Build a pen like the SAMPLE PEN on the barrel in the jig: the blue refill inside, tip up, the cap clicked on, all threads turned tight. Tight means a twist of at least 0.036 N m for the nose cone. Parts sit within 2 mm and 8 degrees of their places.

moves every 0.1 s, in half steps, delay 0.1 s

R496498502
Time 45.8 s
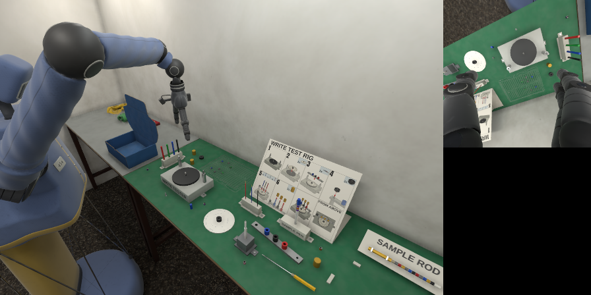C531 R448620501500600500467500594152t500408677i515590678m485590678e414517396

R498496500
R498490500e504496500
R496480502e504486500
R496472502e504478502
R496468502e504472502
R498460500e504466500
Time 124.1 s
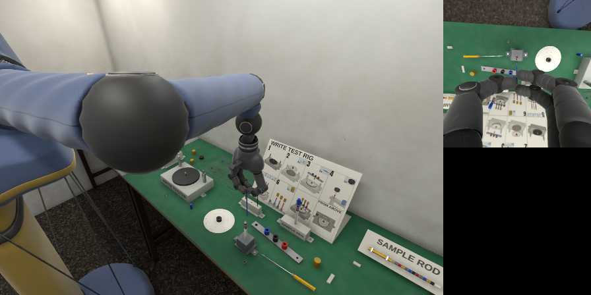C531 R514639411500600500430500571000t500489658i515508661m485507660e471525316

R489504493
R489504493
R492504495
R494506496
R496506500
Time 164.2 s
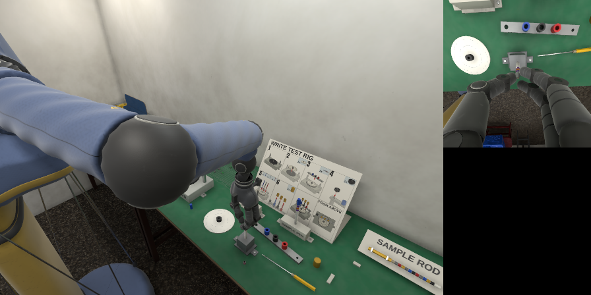C531 R510671407499600500551500414000t500489678i515513679m485510678e473539317

R496496506500592500500t500507496i500493497m500496498
R498498506500594500500t500510495i500491496m500494497
R498498506500594500500e507502508
R498498506500594500500t500509496i500490496m500496498
R500498506498594498500
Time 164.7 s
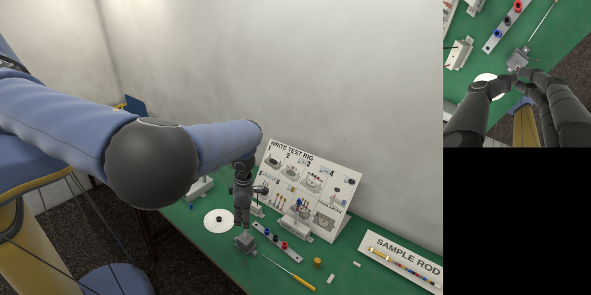C531 R510671409500600501466500406000t500491676i515513678m485505676e473540318

R500498504498594500500
R502498504500594500500
R502498502500592498500e502504504
R502498502500594498500
R502498502500594500500
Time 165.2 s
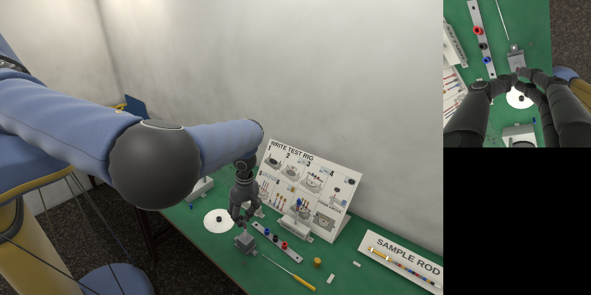C531 R512671410500600500408500460000t500491676i515513678m485505676e473542318

R504498500500594500500e502502502
R504498498500594500500
R502498498500592498500
R502498498500592498500
R502498496500594500500
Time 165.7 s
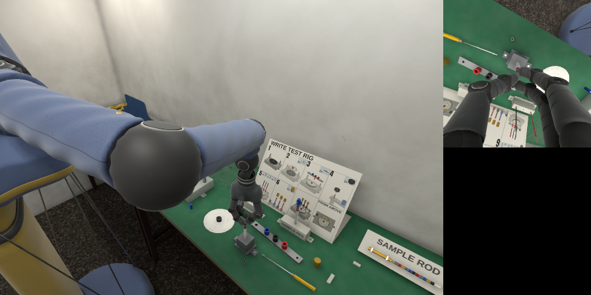C531 R513671410500600500412500547000t500491676i515513678m485505676e473543318

R502498496500594500500e500502500
R500498494500592500500
R498498494500594498500
R496498494498594498500
R498498494500594500500
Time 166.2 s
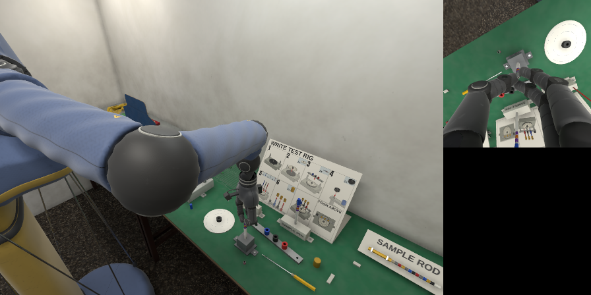C531 R514671408500600500482500598000t500491676i515513678m485505676e473544317

R496498494500592500500e498500496
R494498494500594500500
R494496496500594498500
R492498497500592498500
R492498497500594500500
